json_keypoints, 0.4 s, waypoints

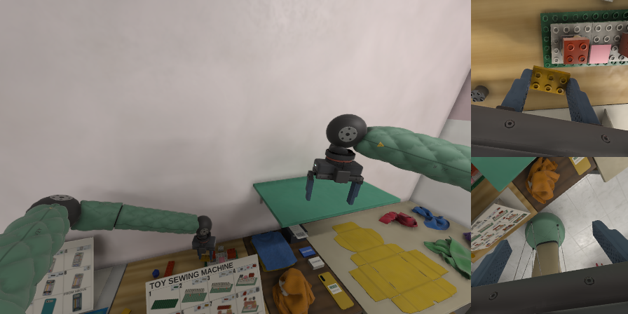R 611 -198 581, 0 0 -100, 0 -100 0, 110. L 701 270 98, -1 0 -100, 10 -99 0, 47. Base. Camera 157 17 873, 92 16 -36, 17 -99 0
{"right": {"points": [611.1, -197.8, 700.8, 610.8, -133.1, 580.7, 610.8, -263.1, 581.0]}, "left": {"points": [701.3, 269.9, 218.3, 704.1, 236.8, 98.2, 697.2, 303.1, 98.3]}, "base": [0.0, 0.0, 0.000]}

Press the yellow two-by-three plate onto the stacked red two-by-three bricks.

{"right": {"points": [610.6, -199.2, 700.8, 610.5, -134.3, 580.7, 610.5, -264.3, 580.9]}, "left": {"points": [757.7, 181.8, 226.5, 765.0, 156.6, 106.4, 749.6, 207.7, 106.6]}, "base": [0.1, 0.3, 0.000]}
